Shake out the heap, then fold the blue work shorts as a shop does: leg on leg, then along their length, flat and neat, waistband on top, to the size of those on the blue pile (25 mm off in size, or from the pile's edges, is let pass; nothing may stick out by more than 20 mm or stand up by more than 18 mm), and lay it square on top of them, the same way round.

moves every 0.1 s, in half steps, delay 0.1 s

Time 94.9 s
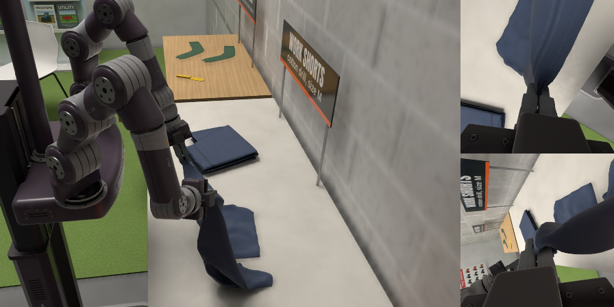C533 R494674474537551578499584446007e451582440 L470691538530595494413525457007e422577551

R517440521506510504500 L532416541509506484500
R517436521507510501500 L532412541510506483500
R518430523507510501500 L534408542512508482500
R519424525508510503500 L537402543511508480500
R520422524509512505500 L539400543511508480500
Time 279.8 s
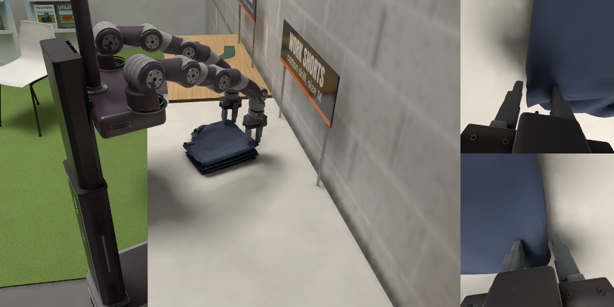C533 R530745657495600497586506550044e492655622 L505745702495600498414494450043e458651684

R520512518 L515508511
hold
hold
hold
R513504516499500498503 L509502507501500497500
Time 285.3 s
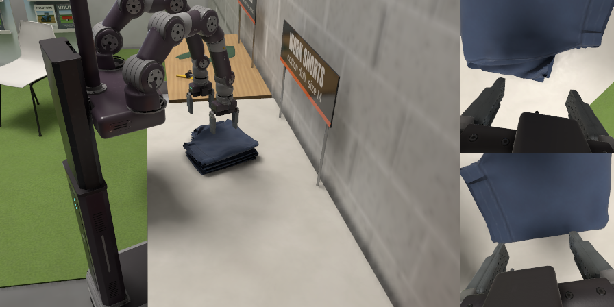C533 R498720639500600499587500550094e481602622 L473720684500600500413500450094e449601678

B467495498
B454493498
B447492498
B446489496
B453488496
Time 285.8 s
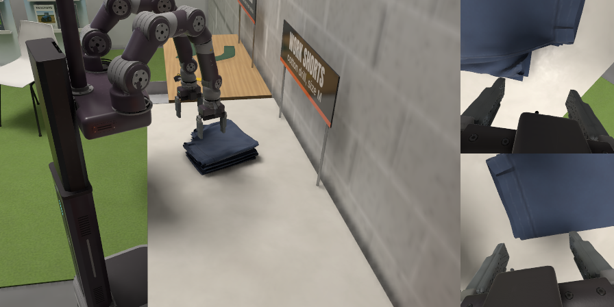C533 R483721629500600499587501549094e467600609 L458722674500600500413499450094e436599665

B467490497
hold
hold
hold
hold
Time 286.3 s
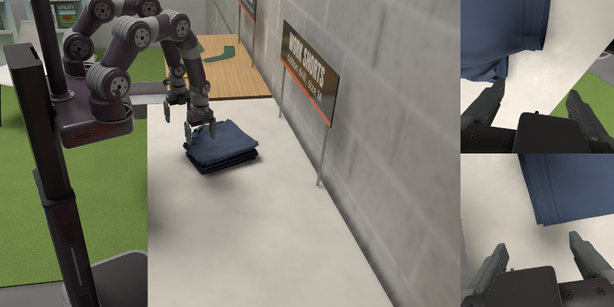C533 R476721618500600499587501549094e457600598 L451721663499600500413500451094e427599654

hold
hold
hold
hold
hold
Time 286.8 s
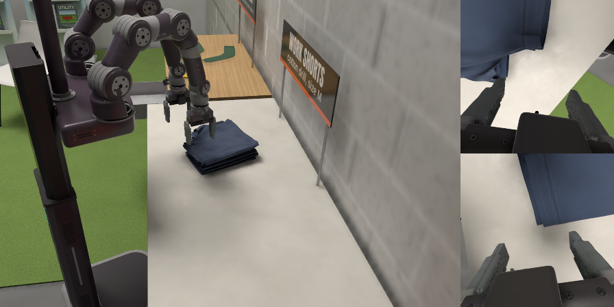C533 R475721618500600499587500549094e457599598 L450721663500600500413500451094e426599654

hold
hold
R494502496503500497496 L497502493503500497496
R495508498503500492492 L499508487504500494492
R497514497504500490500 L502514484505500491500
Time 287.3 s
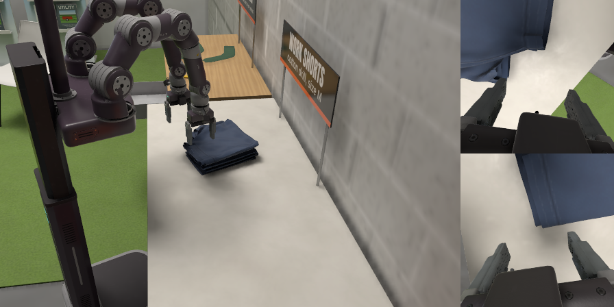C533 R476722619501600500587499549086e457600598 L451722663501600501413501451086e427599654

R496518500506500489496 L504516483506500489496
R494520500507498486500 L504520479507500486500
R492520501509498486497 L507522475509500484496
R489522500511500485500 L507522474510500481500
R488522498511500485495 L502522473510498481496
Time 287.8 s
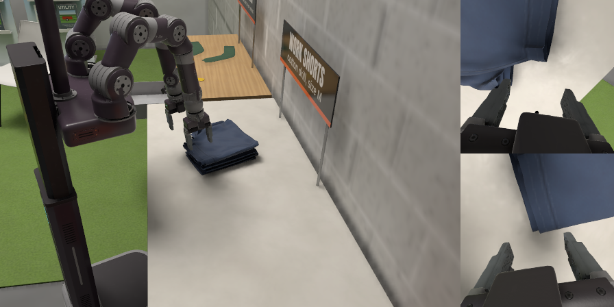C533 R475727619513599506586486549079e453604597 L453727658512599508414514452078e424604648

R490518497509500486500 L502520478507498486500
R493516499507500486500 L502516484506500489500
R496514500506500489500e475524480 L503514490507500491500e482520481
R496512500505500491500e496506500 L503510490505500491500e497510488
Re500502506 L501506491e502502495
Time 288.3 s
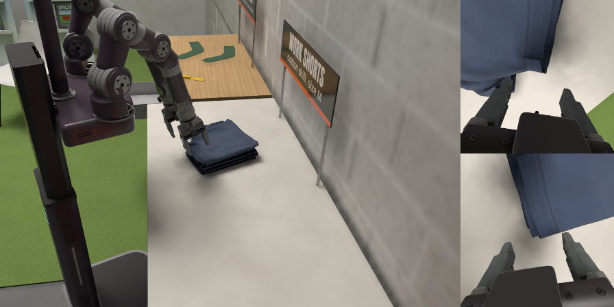C533 R473732619524596514583472547074e441614587 L454732653523596515416527453074e411614640

R497502499
R497498499500500500500e507494508 L497498497499500498500
R497498497e512494513
Re513492516 Le496500501
hold
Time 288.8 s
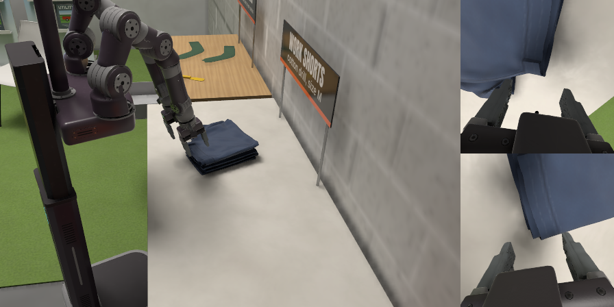C533 R473733619525596514583471547074e442613589 L454733652525596514417529452074e410614639

Re513492516 Le498500501
hold
R497500499500500500497e514494518 L497500499502500499496
R497506499502500495500 L498506494503500497500
R495512498503500492500 L499512492506500493500e514508492
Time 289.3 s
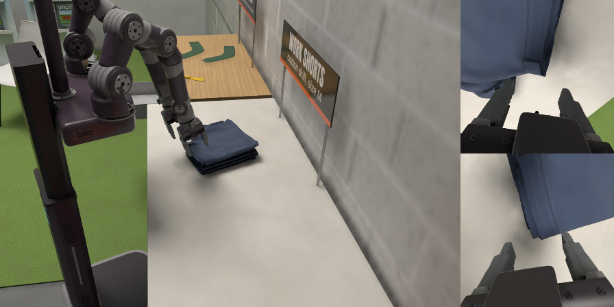C533 R473733619526596514583471547071e445612593 L454733652525596515417529453070e410615639

R496512500505500491495 L504512488507500491496
R495516498506500489500e491514493 L504516483506500487500e512516487
R496518500507500486497 L506518483505500485496
R496520501508498488500 L505520485506498487500
R498520501507498491500 L501520491506498489500
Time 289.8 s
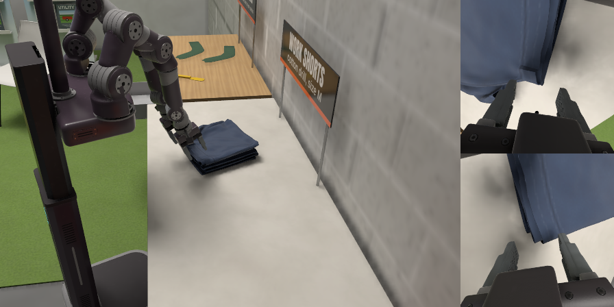C533 R472738619535592519580460546063e442617592 L455738649534592520420539454062e412618636

R500516500505500491500e494516496 L501516497504500490500e509520494
R500514500503500492500 L502516499503502492500
R501516504504500494500 L505516502504500494500
R503516503504500494497 L505516502504500494497
R505516502504500494500 L506514504502500495500
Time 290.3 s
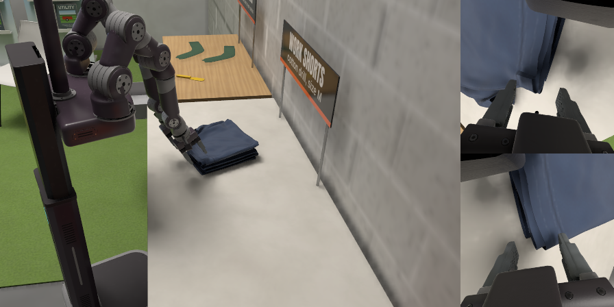C533 R473743620540588523577453544063e440624592 L456743649540588524424547456060e413624634

R508514503504500494500 L506514504502500495500
R509514505502500495500e510518515 L507514506502500495500e522516502
R509512505502500495500 L509512505502500495500
R508512503 L509510505502500495500
R508510503503500497497 L508508503503500497497
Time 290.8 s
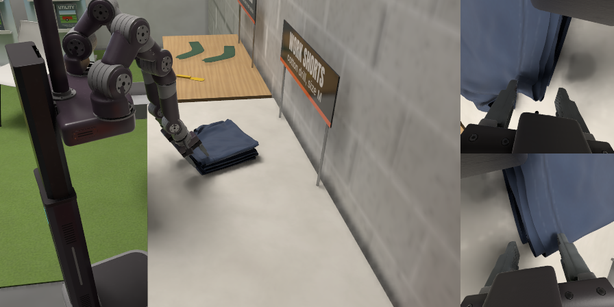C533 R475747621544586526574449543060e441629593 L459747650544586525426551457059e416629634

R505506502 L503508501e513510499
R503504501501500497500 L503506501501500497500
hold
R498500501
hold
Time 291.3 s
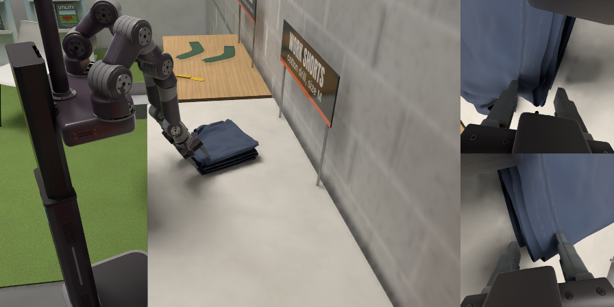C533 R477748622546585526573447542057e441632593 L460749651546585526427553457056e418632634

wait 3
R499498498
R498496494 L499496496
R496496491 L497494493
R496494491 L494494491
hold
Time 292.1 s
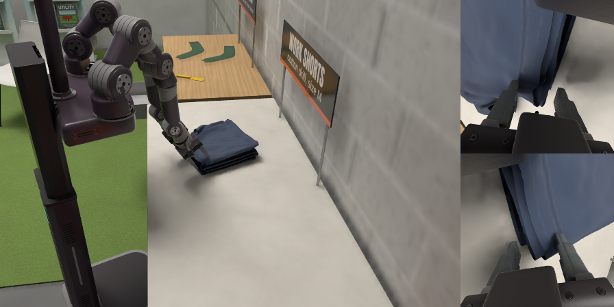C533 R476748621546585526573447543057e441632593 L460748650546585526427553457056e418631634

L497498497
R497500499
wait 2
R501500502 L500500500
R501502504 L503502503
R505504507 L505506507
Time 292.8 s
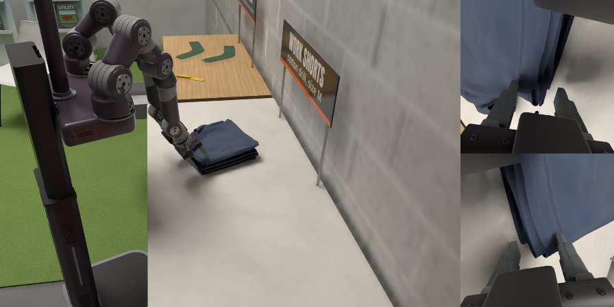C533 R476748621546585526573447542057e441631593 L460748650546585526427553457056e418631633

R506506509 L507506508
R505506507 L505506507
R502506506 L504506505
R501506504 L501506502
R500506500 L500506500
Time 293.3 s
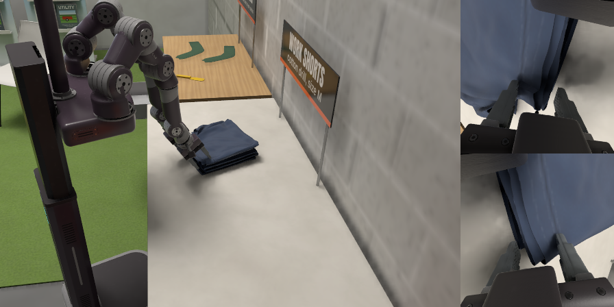C533 R478750623546585526573447543057e442634594 L461750652546585526427553457056e418633635

R499506498 L499506498
R497506497 L497506499
R497506499 L497506499
hold
L500500500
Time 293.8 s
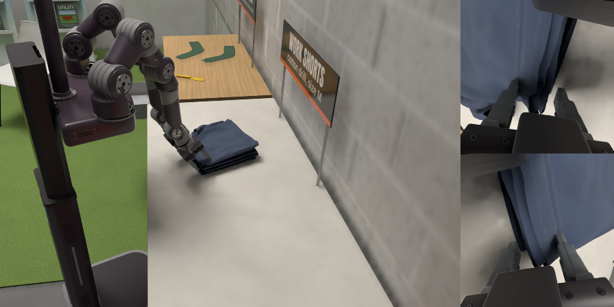C533 R478752623546585526573447542057e442636594 L461752652546585526427553457056e418636635

R499500498
hold
hold
R497504499 L497504499
R497508499 L497508499
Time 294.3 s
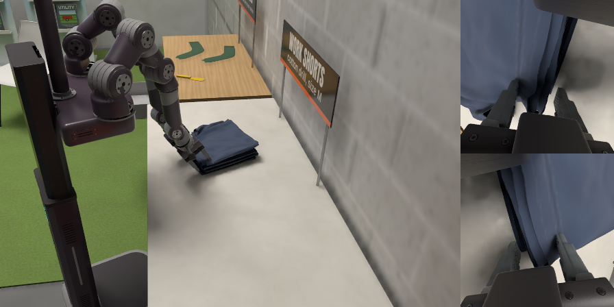C533 R478752623546585527573447542057e442636594 L461752652546585526427553457056e418636635

hold
L497504499
hold
hold
R497506499 L497506499
R497508499 L497508499
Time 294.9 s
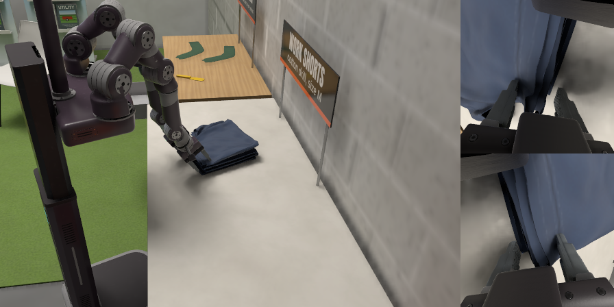C533 R478753623547584527573446542057e442637594 L461753652547584527427554458056e418637635

hold
hold
hold
R495506498 L495506498
R494506496498498505500 L492506497
R491506495 L490506496498500505500
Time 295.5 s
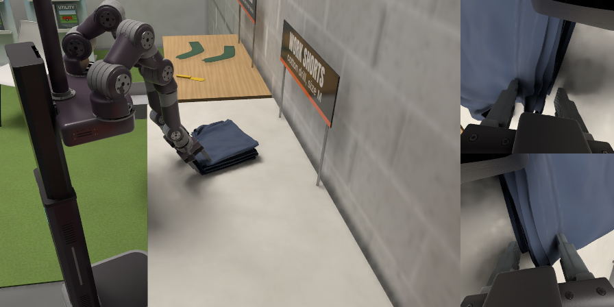C533 R478753623547584527573445542058e442637594 L461753652547584527428555458057e418637635

R488506492 L486504493
R486506491 L484504491
R483506490 L484504491498502505500
R483504490496500506500 L483504494
R485504489 L483504494
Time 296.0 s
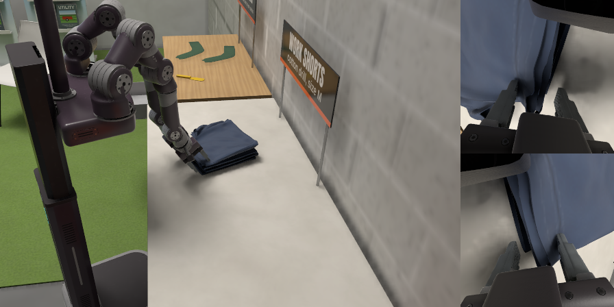C533 R476753622547584528573446542058e441637593 L460753650546584527427554458057e418637634

R487506490 L484504493
R487506490 L487504494500500504500
L488504496
hold
hold
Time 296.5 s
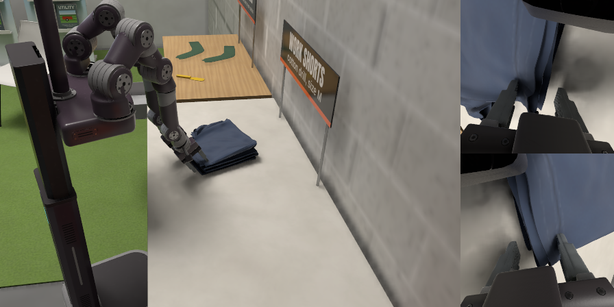C533 R475753622546585527573447542058e441636593 L458753650546585527427553458057e418636633

hold
R493504492 L492504497
L490502497497500503500
R493502492 L490502496
R493502492
R491502493497500503500 L490502497
R491502493 L490502496
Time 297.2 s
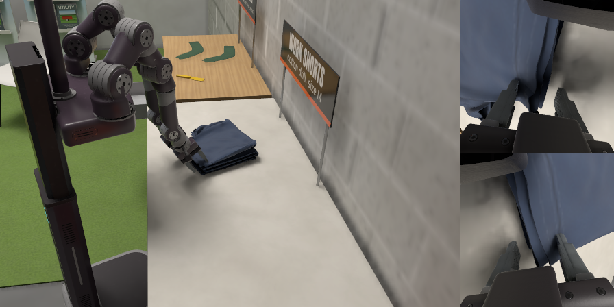C533 R474753621545585527574447543057e440636593 L458753649546585526426553457057e417636633

R491504493 L487502494
R490504491 L487502494
R487502490 L487502494
R486502491 L487502494e507498497
R487502490e501500508 L487502494e510498498
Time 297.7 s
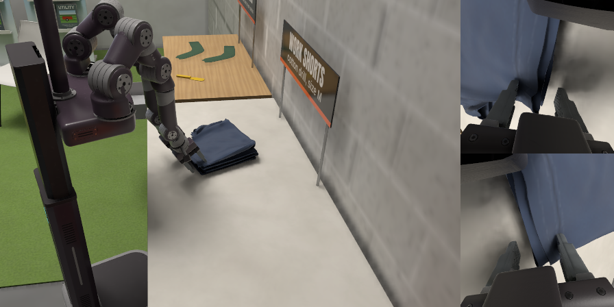C533 R473753620545585526574448543057e440636593 L456753649545585526426552457057e417635633

R488504492e503500512 L487502494e507498497
R488504492e502500510 L487502494
R488502492e501500508 L490502496
L490502496
R493502494
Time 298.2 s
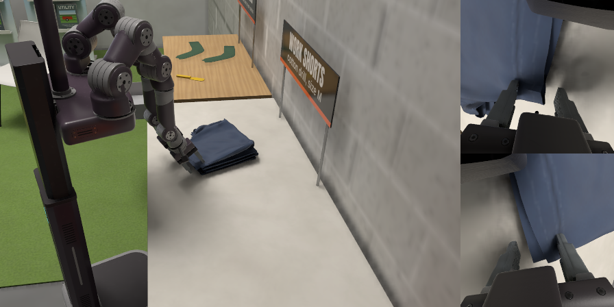C533 R471753619545585526574448543057e440635595 L454753647545585526426552457056e418635632

R494502496498500501500
hold
hold
hold
R496500495 L497496499500500500503
R496498495500500500503 L497494499502500499504
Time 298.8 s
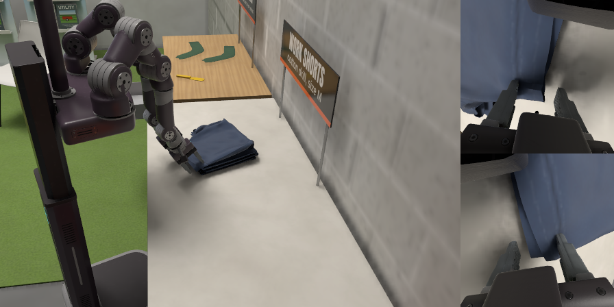C533 R470753619545585526574448543057e440635596 L454753647545586526426552457057e418635632

R496496495501500497500 L499494498503500497500
R499496496503500497503 L500496500502498495500
R499498498502500495500 L500496500504498494500
R500500500504500494500 L501498502503500492503
R501502502505500491500 L503500501505500491500
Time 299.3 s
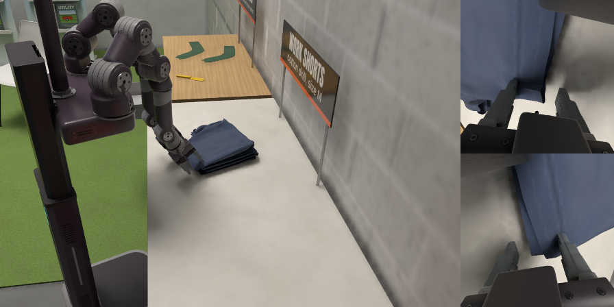C533 R470752618548584527572445542061e439635595 L454752647548583528428555458063e417635631

R500502500505500491504 L503502501507500491500
R501502502504500490500 L503504501506500489500
R503504501506500489500 L503504503506500489504
R503504501506500489500 L503502503506500489500
R502502499507500491500 L503500503505500491500
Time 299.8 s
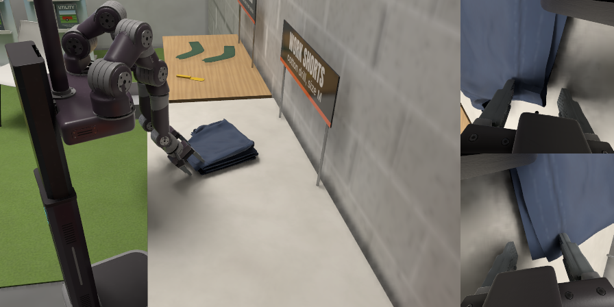C533 R471754618555578531567437539065e437639595 L455753648555577532433564461067e416639629

R503500501507500491500 L505500502505500491500
R503500503504500490500 L505500502506500489497
R503500503504500490500 L505498502506500489500
R505498502506500489497 L505498502506500489496
R505498502506500489500 L505498502506500489500
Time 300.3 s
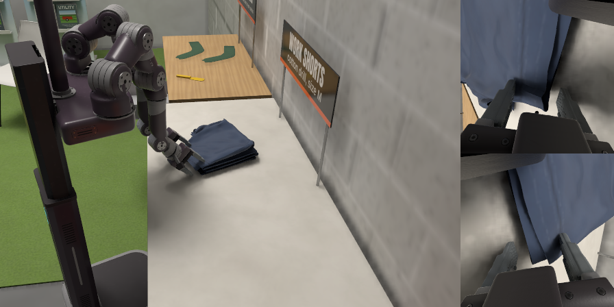C533 R472754619561571535561429536065e434644595 L457753649561570536440571465062e415644628

R506498504507500491496 L506498504507502491500
R506498504507500491500 L506498504505502491500
R506498504505500491500 L506498504505500491497e506514498
L503498501503500492500
R500498500501500497497 L500498500
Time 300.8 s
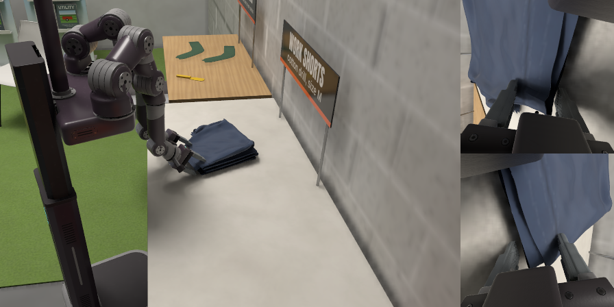C533 R474754620567564539555423532060e433648594 L458753650567563539445578469059e415648627

hold
hold
L500498500
hold
hold
hold
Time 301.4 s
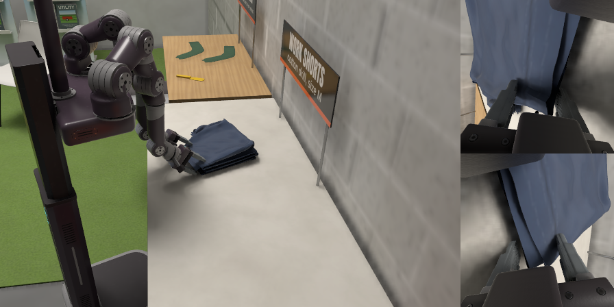C533 R474754621567563539555422532057e433648594 L459753650568562539446578469059e415648627

R500498500500500500496 L497498499500500500494
R500496500500500500491 L497498499501498502490
R503496501 L500498500
R503496501499498503496 L502496499499500503494
R503494501
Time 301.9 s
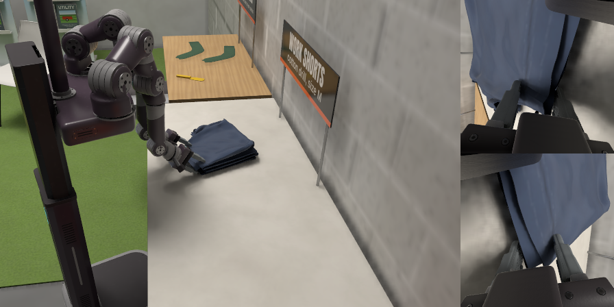C533 R474753621567563539555422532048e433648594 L459753650567563540446578468049e415648627

R500494500500500500492 L499496498498500501493
R500494500 L499496498
R497494499498500501493 L497494499500500500493
R497494499 L497492499
R497494497500500500493 L497494499501500502493
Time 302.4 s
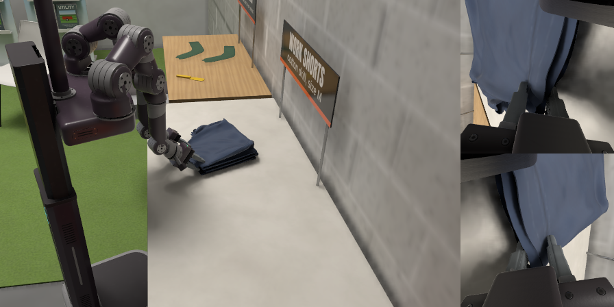C533 R475752621566564539555423532030e434646594 L459752650566564539445577468030e415646627

R497492497 L497492499
R495492498501500502492 L497492499500500500493
R496492500 L497492499
R497492497500500500493 L497492499500500500492
R497492497 L497492497
